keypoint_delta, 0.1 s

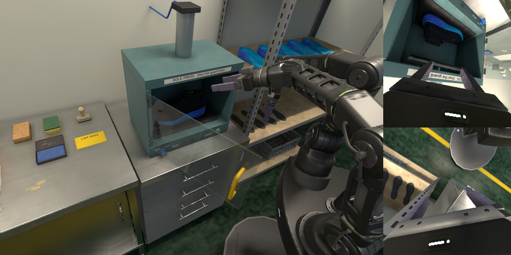R 431 633 877, 0 100 0, -26 0 -96, 110. L 147 412 736, -74 48 48, -56 -4 -83, 81. Camera 740, 5 66 75, 100 -8 0

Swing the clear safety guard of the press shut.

R500500500500500500500500500 L514443487531528517499527465
